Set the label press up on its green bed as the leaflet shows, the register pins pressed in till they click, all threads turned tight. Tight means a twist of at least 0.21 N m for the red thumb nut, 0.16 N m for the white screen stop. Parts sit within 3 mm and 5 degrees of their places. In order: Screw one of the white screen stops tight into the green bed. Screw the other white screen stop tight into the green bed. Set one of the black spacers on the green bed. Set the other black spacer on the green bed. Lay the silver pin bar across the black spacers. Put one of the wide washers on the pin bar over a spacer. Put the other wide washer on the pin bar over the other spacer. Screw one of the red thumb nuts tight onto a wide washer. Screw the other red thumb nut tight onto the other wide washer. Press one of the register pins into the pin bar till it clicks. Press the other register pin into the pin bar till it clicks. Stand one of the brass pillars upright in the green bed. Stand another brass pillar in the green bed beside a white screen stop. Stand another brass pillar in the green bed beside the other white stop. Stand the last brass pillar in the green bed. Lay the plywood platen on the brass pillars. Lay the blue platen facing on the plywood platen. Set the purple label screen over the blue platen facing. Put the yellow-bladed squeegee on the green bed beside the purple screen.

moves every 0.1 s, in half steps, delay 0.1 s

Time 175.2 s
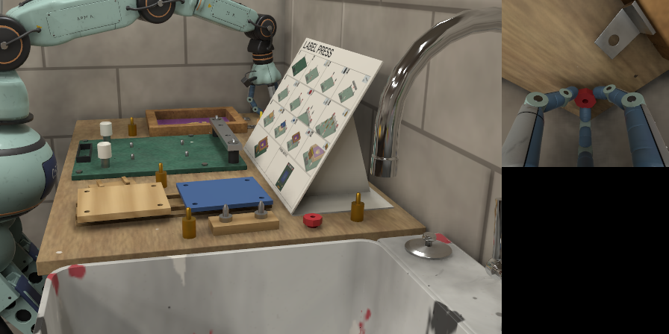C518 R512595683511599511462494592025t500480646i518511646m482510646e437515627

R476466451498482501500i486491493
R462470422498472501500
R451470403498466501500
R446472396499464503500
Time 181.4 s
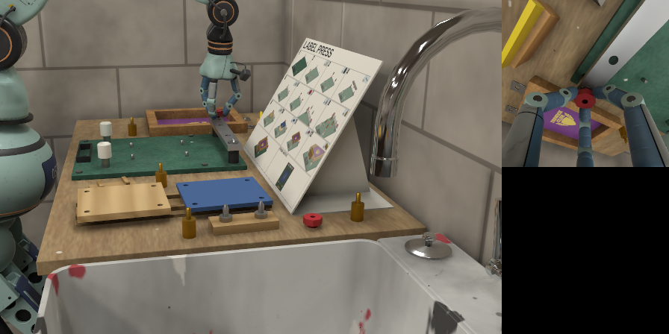C518 R478581612493599511404496473026t500479646i518510646m481510646e419462589

R502502499500490500500t500496500i504502500m496502500
R500502500501450496500t500494500i505503500m495502500
R500502500505412490500t500494500i505503500m495503500
R500500500507394489500t500497500m498502500
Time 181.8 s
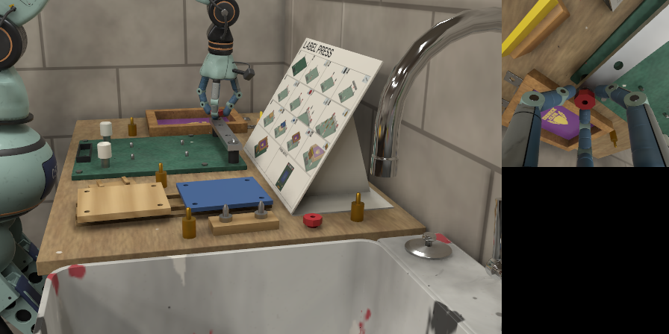C518 R478581612493599510413499450035t500474646i522512646m477512646e419462589

R500498500504392488500t500499500
R500500500504392488500
R500500500505390490500
R500500500505390490500
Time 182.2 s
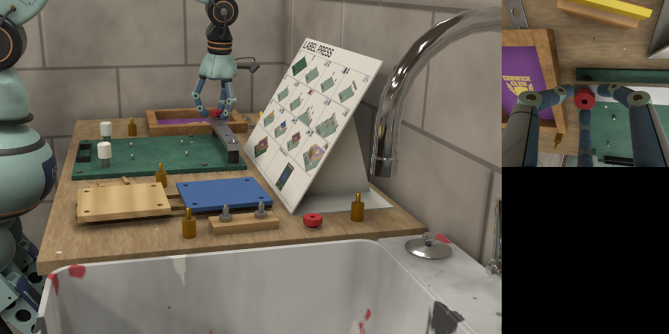C518 R478581612494599508488508401040t500472646i525514646m476514646e418462590

R500500500505390490500
R500500500505388490500
R500498500505388490500
R500498500504390492500
